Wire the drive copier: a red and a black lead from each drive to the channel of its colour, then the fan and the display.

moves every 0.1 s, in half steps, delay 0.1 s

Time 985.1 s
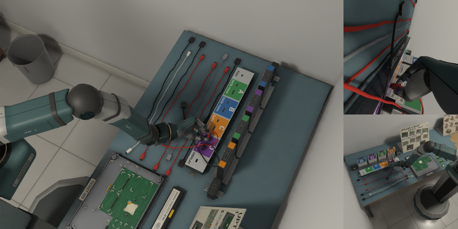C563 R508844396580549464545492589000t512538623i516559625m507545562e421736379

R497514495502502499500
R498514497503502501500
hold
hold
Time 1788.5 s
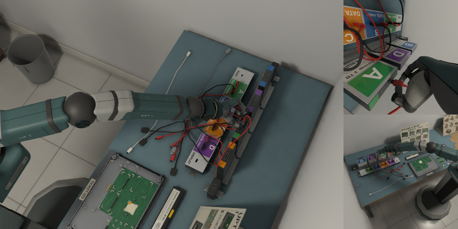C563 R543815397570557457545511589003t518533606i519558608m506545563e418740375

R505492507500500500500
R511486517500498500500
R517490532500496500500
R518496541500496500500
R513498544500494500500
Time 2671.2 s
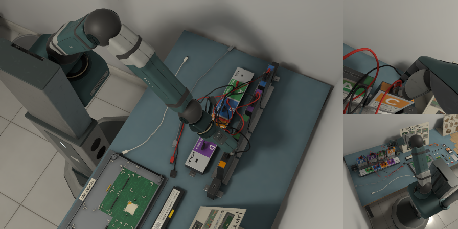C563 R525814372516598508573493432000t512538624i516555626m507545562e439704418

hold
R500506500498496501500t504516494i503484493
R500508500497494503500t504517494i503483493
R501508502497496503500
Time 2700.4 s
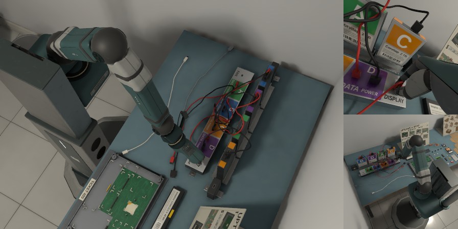C563 R498845374510599509569500428000t510538625i516554626m507546563e442712409

hold
R500502500t503506498i501495498
R500500500t500501500i500501500
R498500501t500498500i500502500
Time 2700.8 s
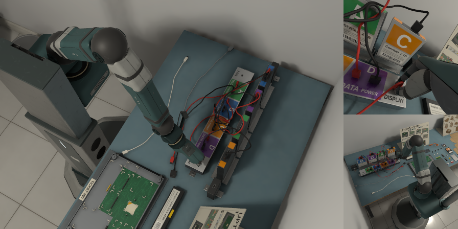C563 R498845374510599509569500428000t510537625i516555626m507546563e442712409

Rt500496500i499504500
R497500500t502490499i499510499m500500502
Rt504488500i498513499m500498507
R500498500t504492500i499509499m500499505
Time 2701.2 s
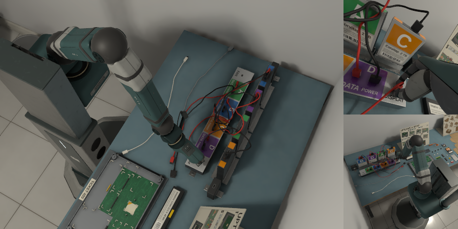C563 R497845374510599509569500427009t511530624i515563626m507545565e442712409

Rt504497500i500503500m499499507
Rt502501500m499501504
hold
R500496500t501501500m500500502
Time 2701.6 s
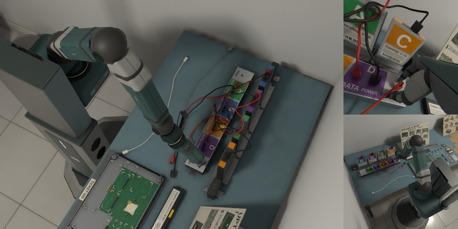C563 R497844374510599509569500428014t514527624i515567626m506544571e442712409

R501484502m500500502
R501466504
R506448511m500500502
R512436518502496499500
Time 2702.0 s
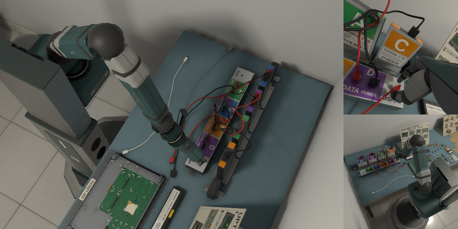C563 R498838375510599509569500428013t515527624i515567626m506544573e439707412

R518436535497490500500m500499501
R523444544494482502500
R520468538490476503500
R517494527485474504500
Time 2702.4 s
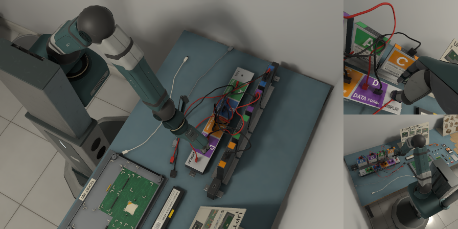C563 R502827383508599506577498436012t515527624i516567626m506543574e434700419

R511504514488482502500
hold
hold
hold
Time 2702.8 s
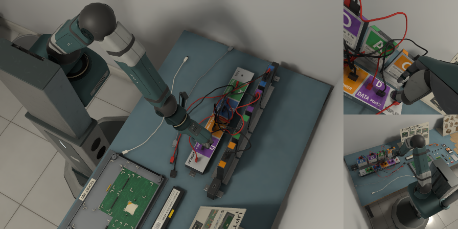C563 R503827384507600501582495443012t515527624i516567626m506543574e435700420

B496500500
B483500500
R499500498 B468500500
B456500500
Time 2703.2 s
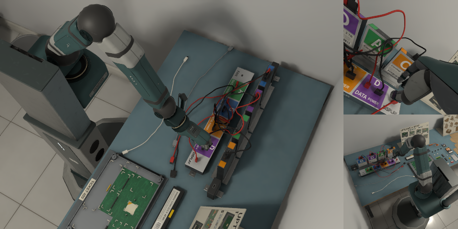C563 R500827379507600501582495443012t515527624i516567626m506543574e432700414

B454500500
B461500500
B476500500
hold
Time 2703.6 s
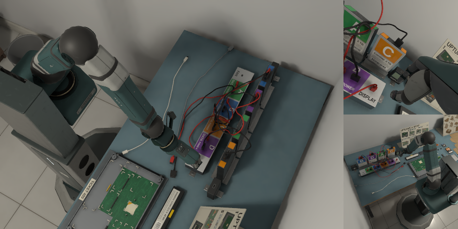C563 R492827364507600502582495443012t515527624i516567626m506543574e424700400

hold
hold
hold
hold
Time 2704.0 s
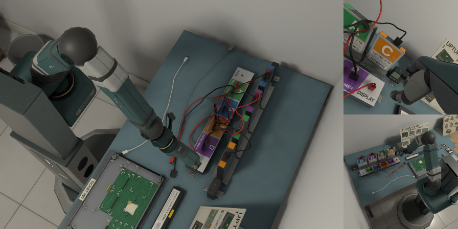C563 R492827364507600502582495443012t515527624i516567626m506543574e424700400

hold
hold
hold
R505508509494490502500
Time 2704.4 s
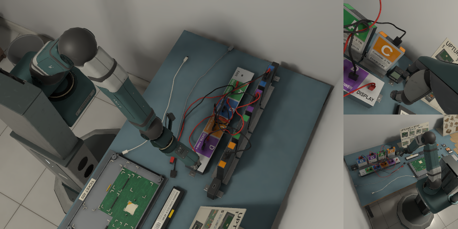C563 R492827364507600502582495443012t515527624i516567626m506543574e424700400

R511518520487480503500
R515534524491482502500
R515548524497492500500
R511548520502498499500
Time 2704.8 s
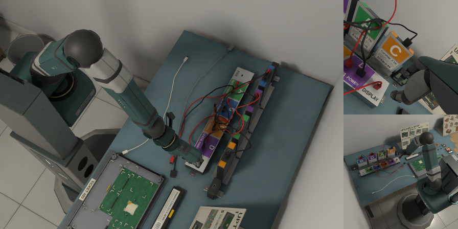C563 R494834368506600497588493452012t515527624i516567626m506543574e430705400

R507538518
R503520510502500499500
hold
hold
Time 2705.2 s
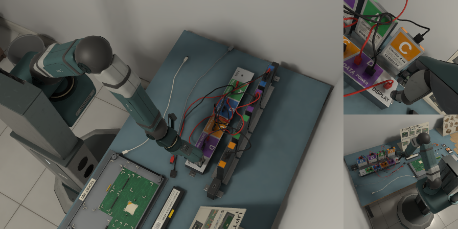C563 R495839371507600498588493452012t515527624i516567626m506543574e433708399

hold
R505510506501498502500t500503499i500497499
R507520512503498503500t501508498i501492498m500500498
R507522512t500503499i500496499m500501500
R506516511503500500500t500506499i500494499m500500497
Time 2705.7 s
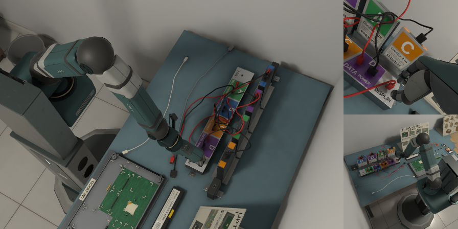C563 R496842372505600499588495453006t516532623i516562624m506543573e435711399

R505508509t499497501i499503501m500500501
R503502507t500503500i500497500m500500499
Rt500498501i500501501m500500502
Rt501505499i501494499m500500499
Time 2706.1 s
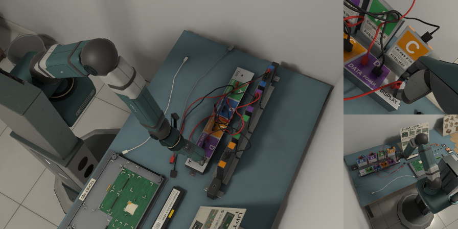C563 R497843374505600500588495453004t515533623i516561625m506543573e436711399

R500500500t500500501i500501500m500500501
Rt500505499i500495499m500500499
Rt500501501i500499501m500500502
Rt500503501m500500501
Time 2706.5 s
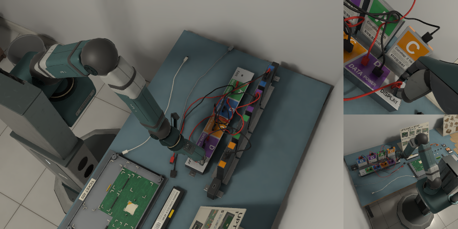C563 R497843374505600500588495453001t515535624i516558624m506543573e436711399

Rt500497501i500498501
Ri500496500
Ri501495500
Ri501495500
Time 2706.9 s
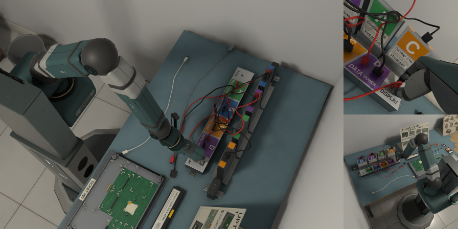C563 R497843374505600500588495453001t515533625i516556626m506543574e436711399

Rt500504499i500498499
Rt501510498i501493497m500500498
Rt501515496i502488495m500500497
Rt501515495i502487494m500500497
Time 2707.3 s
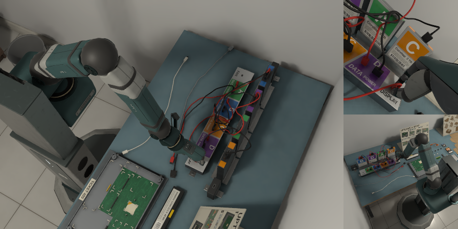C563 R497843374505600500588495453000t515535624i516554625m506543573e436711399

Ri502486494m500500497
Rm500500497
Rm500500497
Rm500500497
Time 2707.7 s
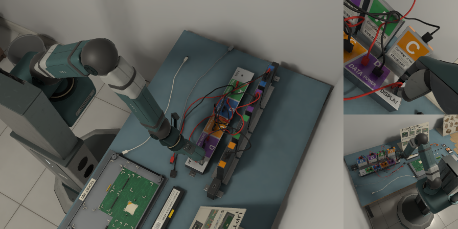C563 R497843374505600500588495453000t515536624i516554625m506544568e436711399

hold
Rm500500497
hold
hold
Rm500501497
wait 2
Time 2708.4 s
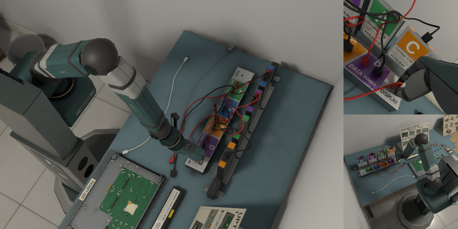C563 R497843374505600500588495453000t515536624i516554625m506544564e436711399

R500498500
R500494500
R500492500
R500494500
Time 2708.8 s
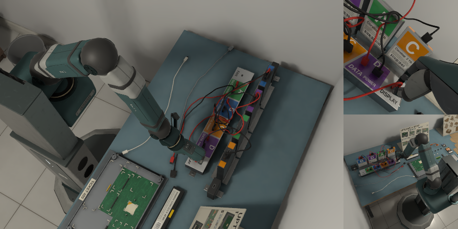C563 R497843374505600500588495453000t515536624i516554625m506545563e436711400

R498494501
R498494501
R500494500
R500494500
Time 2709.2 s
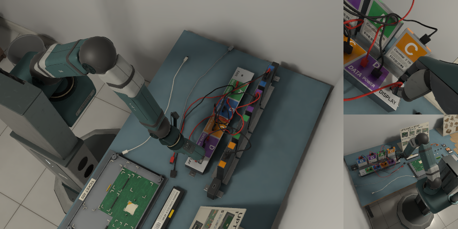C563 R497841374505600500588495453000t515536624i516554625m506545563e435710400

hold
R500498500
hold
hold
R500484500
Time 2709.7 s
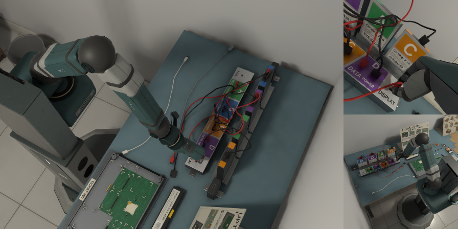C563 R497841374505600500588495453000t515536624i516554625m506545563e435709400

R500468500
R500454500501500502500
R502442499503500503500
R506424495504500505500
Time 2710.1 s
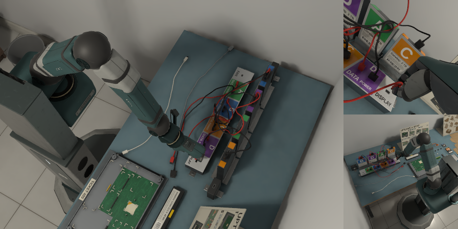C563 R497833374505600500588496453000t515536624i516554625m506545563e429703403

R508412494502500506500
R505404491501500504500
R504402489
R502402490
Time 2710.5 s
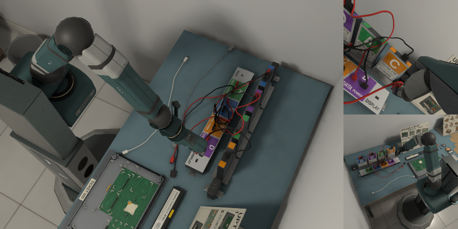C563 R498815372502600502588499453000t515536624i516554625m506545563e418694408

R498408491
R498444494
R500480497501500502500
R502500499
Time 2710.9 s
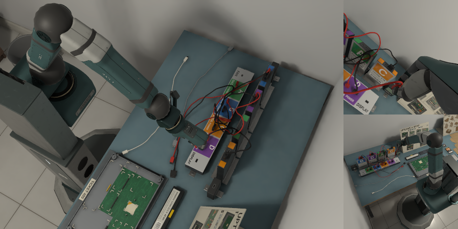C563 R498799371501600501588499453000t515536624i516554625m506545563e411689411

hold
hold
hold
B504500500
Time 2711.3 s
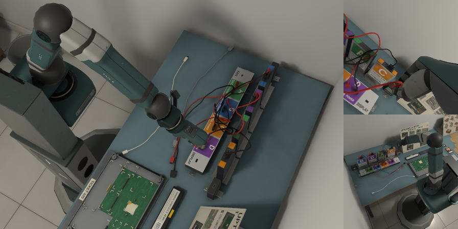C563 R498799371501600501588500452000t515536624i516554625m506545563e411689411

B516500500
B530500500
B536500500
B529500500
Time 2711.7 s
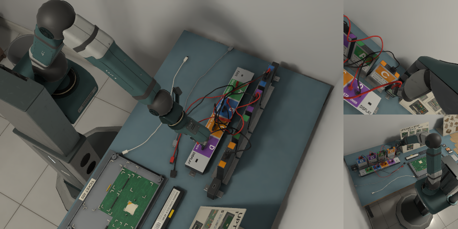C563 R502799378501600502588500452000t515536624i516554625m506545563e416689420

B514500500
hold
hold
hold
